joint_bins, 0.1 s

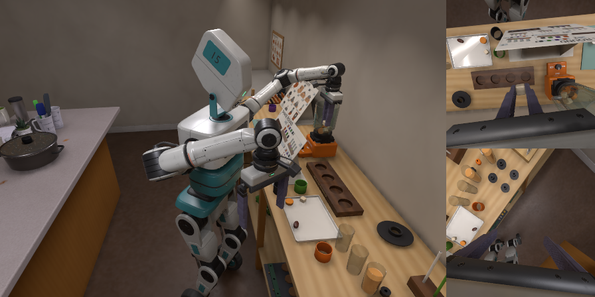R joints 146 52 -121 84 -60 109 -127, 430 -360 361, 0 0 -100, -42 -91 0, 128. L joints 145 60 -124 86 -66 108 61, 425 413 324, 0 -1 -100, -64 77 -1, 24. Torso joints 388. Base. Camera 651 -913 932, -46 73 -51, 85 52 -2

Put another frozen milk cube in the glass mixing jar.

128 128 128 128 128 128 128 255 131 130 129 116 122 136 114 42 128 128 128 128
